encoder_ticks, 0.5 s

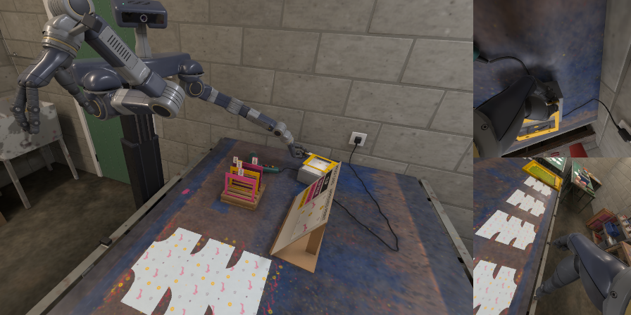R joints -8 107 37 86 -97 -109 -1, 389 -440 589, 14 6 -99, 12 -99 -5, 96, tips 15 -12 123, 21 106 124, 4 106 125, -13 107 122, -28 104 102. L joints 69 62 -90 46 -132 29 29, 582 657 117, 82 55 -15, 12 9 99, 0, tips 15 -42 124, 23 -54 125, 6 -54 125, -10 -43 56, -22 -42 51. Torso joints 695. Base. Camera 971 -594 790, -51 69 -51, 79 61 5
1953,3261,2466,3023,947,811,2032,96,15,-12,123,21,106,124,4,106,125,-13,107,122,-28,104,102,2836,2749,1024,2576,545,2374,2381,0,15,-42,124,23,-54,125,6,-54,125,-10,-43,56,-22,-42,51,695,0,0,2048

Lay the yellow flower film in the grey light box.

1953,3261,2466,3023,947,811,2032,96,15,-12,123,21,106,124,4,106,125,-13,107,122,-28,104,102,2829,2742,1025,2557,551,2355,2372,0,25,-82,99,18,-31,114,4,-34,113,-10,-43,56,-22,-42,51,695,0,0,2048
